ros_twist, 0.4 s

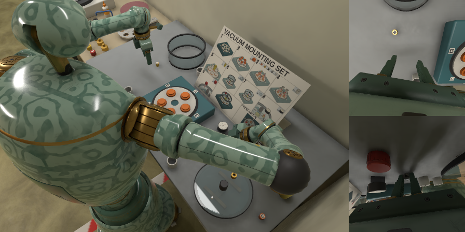R 284 -374 20, -10 69 -71, -99 -14 0, 17. L 532 76 116, 1 -1 -100, -69 -72 0, 54. Base. Camera -178 -450 842, 51 29 -81, 43 -90 -6

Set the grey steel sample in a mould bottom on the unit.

right_twist: {linear: {x: 0.035, y: 0.046, z: 0.140}, angular: {x: 0.03, y: -0.19, z: 0.20}}
right_gripper: {position: 0.000}
left_twist: {linear: {x: 0.000, y: 0.000, z: 0.000}, angular: {x: 0.00, y: 0.00, z: 0.00}}
left_gripper: {position: 0.054}
cmd_vel: {linear: {x: 0.000, y: 0.000}, angular: {z: 0.000}}
